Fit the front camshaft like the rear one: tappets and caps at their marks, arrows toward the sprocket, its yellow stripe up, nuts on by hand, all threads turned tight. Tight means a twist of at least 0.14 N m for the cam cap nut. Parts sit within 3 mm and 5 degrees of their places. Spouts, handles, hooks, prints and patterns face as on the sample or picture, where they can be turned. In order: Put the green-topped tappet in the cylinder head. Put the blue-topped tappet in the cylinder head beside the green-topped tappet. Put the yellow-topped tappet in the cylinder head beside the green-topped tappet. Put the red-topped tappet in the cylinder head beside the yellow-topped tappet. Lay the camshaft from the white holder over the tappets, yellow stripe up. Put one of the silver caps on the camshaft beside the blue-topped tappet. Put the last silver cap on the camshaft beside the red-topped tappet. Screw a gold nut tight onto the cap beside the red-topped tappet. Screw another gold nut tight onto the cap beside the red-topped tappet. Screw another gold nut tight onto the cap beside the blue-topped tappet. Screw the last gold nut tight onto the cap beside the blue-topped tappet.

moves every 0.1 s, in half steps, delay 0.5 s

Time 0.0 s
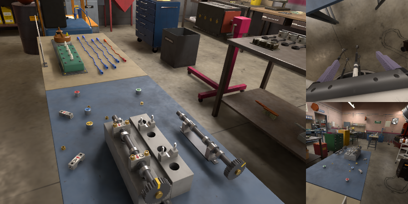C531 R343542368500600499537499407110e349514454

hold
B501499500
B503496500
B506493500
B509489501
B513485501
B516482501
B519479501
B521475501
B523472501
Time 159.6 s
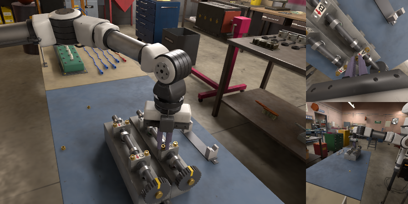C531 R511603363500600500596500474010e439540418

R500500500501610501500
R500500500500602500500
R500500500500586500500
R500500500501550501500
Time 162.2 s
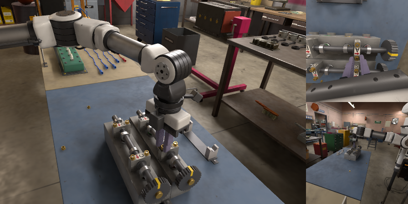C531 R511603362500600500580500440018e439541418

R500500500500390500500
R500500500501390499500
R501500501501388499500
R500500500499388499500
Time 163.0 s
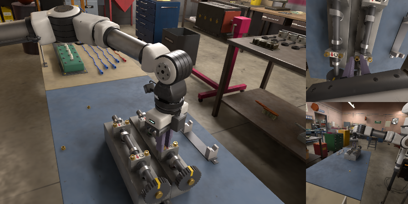C531 R511603362500600501551500586018e439537417

R500500500500388500500
R500500500500388500500
R500498500500388500500
R500500500500390500500
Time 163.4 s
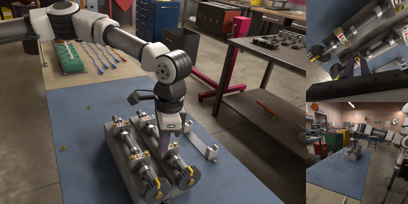C531 R511603362500600500471500596018e438535417

R500500500500400500500
R500500500500416500500
R500500500500450500500
R499500499500482500500
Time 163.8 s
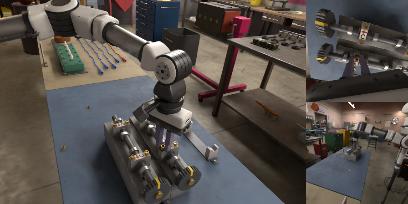C531 R511603362500600500409500542018e438532416

hold
R500500500
R500500500500502500483
R500500500
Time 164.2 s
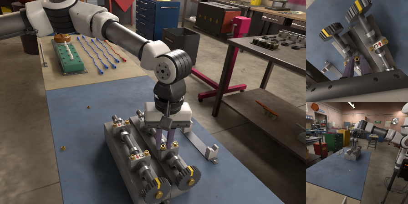C531 R511603362500600500401500484018e438530415

hold
hold
hold
hold
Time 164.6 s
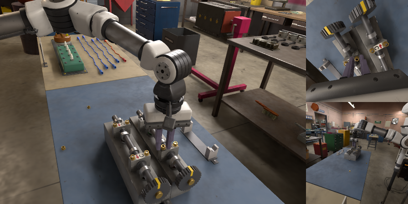C531 R511603362500600500401500483018e438530415

R500500500500506500500
R500500500500534500500
R500500500500568500500
R500500500500592500500
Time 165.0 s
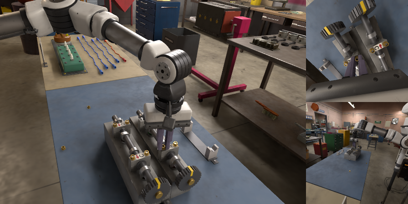C531 R511603362500600500401500483010e438530415

R500500500500606500500
R500500500500610500500
R500500500500612500500
R500500500500612500500
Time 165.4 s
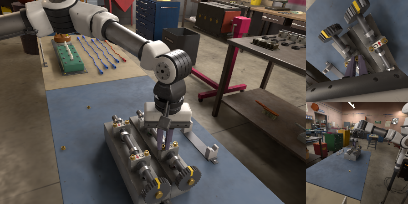C531 R511603362500600500400500509010e438531416

R500500500501612501500
R500500500500612503500
R500500500499610501500
R500500500500610500500
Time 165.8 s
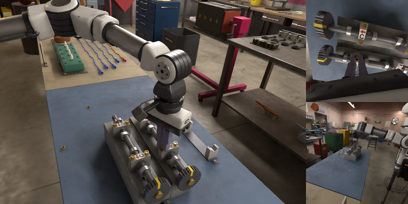C531 R511603362500600500438500578010e438534417

R500500500500612500500
R500500500499612501500
R500500500499612501500
R500500500500612500500
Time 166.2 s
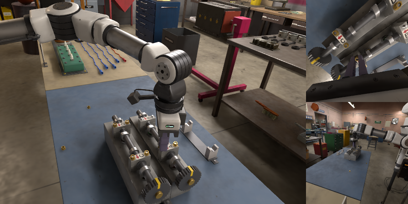C531 R511603362500600500516500599010e438536417

R500500500501612501500
R500500500501610501500
R500500500499610501500
R500500500499612501500
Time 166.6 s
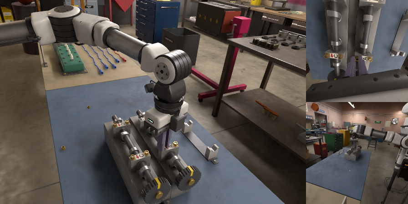C531 R511603363500600500584500554010e439538418

R500500500501612501500
R500500500501612501500
R500500500501612501500
R500500500501612501500
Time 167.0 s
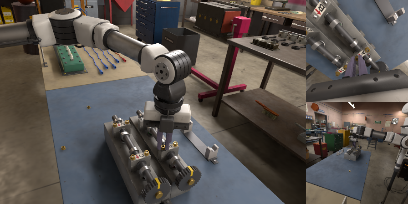C531 R511603363501600500597499474010e439540418

R500500500501610501500
R500500500501600501500
R500500500500584500500
R500500500500550500500
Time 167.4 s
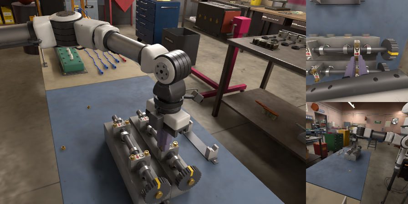C531 R511603363501600500545500411010e439542419

R500500500501518501500
hold
R500500500500500500500
hold
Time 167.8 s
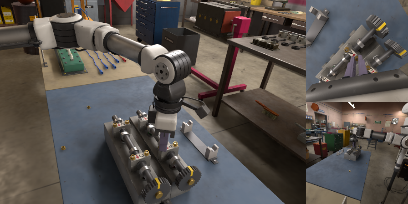C531 R511603362501600500473500404010e439543419

hold
R500500500500500500510
R500500500500500500508
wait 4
R500500500500494500500
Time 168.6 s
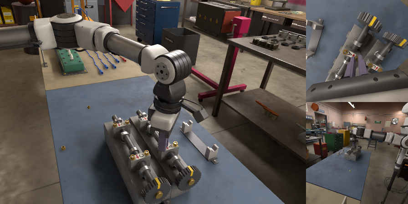C531 R511603362500600500465500406010e439543419

R500500500500464500500
R500500500500430500500
R500500500500408500500
R500500500500396500500
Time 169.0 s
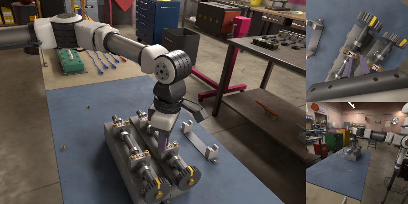C531 R511603363500600500465500406018e439543419

R500500500500390500500
R500500500500388500500
R500500500500388500500
R500500500501388499500
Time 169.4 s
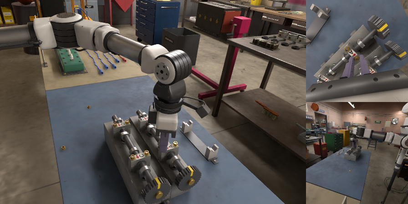C531 R511603363500600500510500400018e439542418

R500500500501388499500
R499500499500388500500
R500500500500388500500
R500500500500390500500
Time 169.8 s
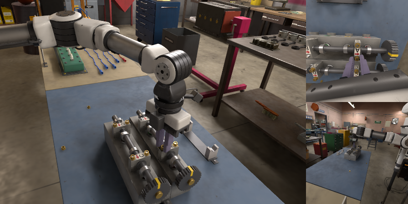C531 R511603362500600500580500440018e439541418

R500500500501390499500
R500500500501388499500
R500500500499388499500
R500500500499388499500
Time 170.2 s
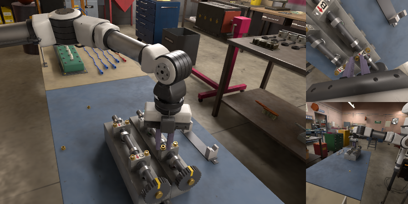C531 R511603362500600500598500520018e439539418

R500500503500388500500
R500500500500390500500
R500500500501390499500
R500498500501388499500
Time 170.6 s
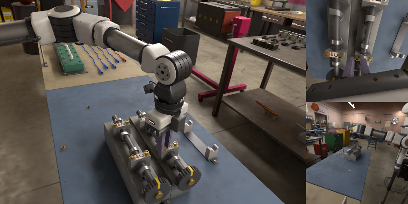C531 R511603362500600500551500586018e439537417

R500500500500388500500
R500500500500388500500
R500500500500388500500
R500500500500390500500
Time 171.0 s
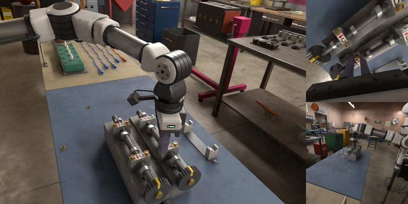C531 R511603362500600500471500596018e438535417

R500500500500400500500
R500500500500416500500
R500500500500450500500
hold
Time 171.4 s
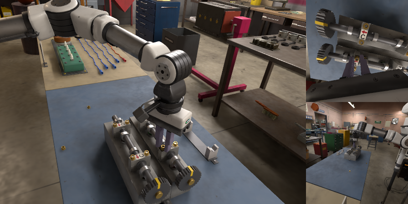C531 R511603362500600500409500542018e438532416

hold
hold
R500500500500500500483
hold
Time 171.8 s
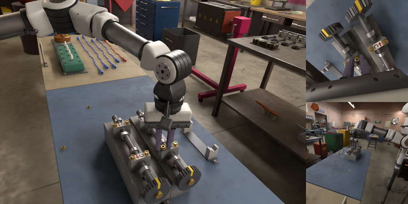C531 R511603362500600499401500484018e438530416

hold
hold
hold
hold
R500500500500518500500
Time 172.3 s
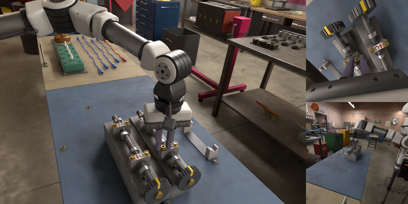C531 R511603362500600499401500483012e438530416

R500500500500552500500
R500500500500582500500
R500500500500602500500
R500500500500610500500
R500500500500610500500
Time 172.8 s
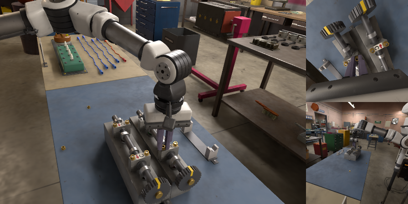C531 R511603362500600499401500488010e438530416

R500500500500610500500
R500500500500612500500
R500500500500612500500
R500500500500612500500
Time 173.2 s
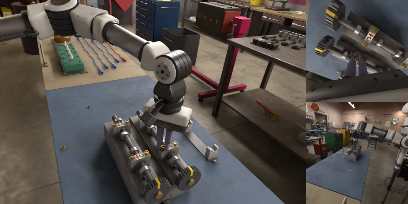C531 R511603362500600500417500556010e438533416

R500500500501612501500
R500500500501612501500
R500500500499610501500
R500500500499610501500
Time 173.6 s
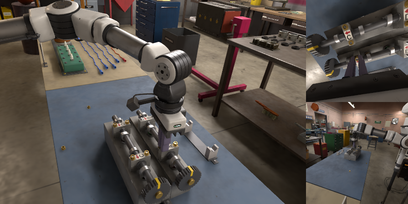C531 R511603362500600500485500599010e438535417

R500500500501612501500
R500500500501612501500
R500500500499612501500
R500500500499612501500
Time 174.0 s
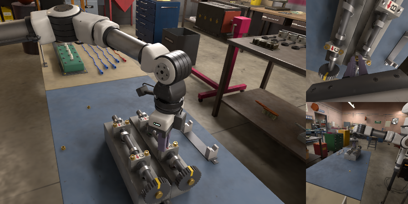C531 R511603362500600500563500577010e439538418

R500500500501612501500
R500500500501610501500
R500500500501610501500
R500500500499612501500
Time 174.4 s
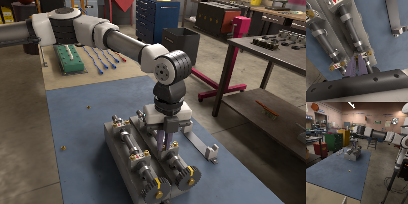C531 R511603362500600500600500505010e439540418

R500500500500612503500
R500500500501612501500
R500500500500606500500
R500500500500596500500
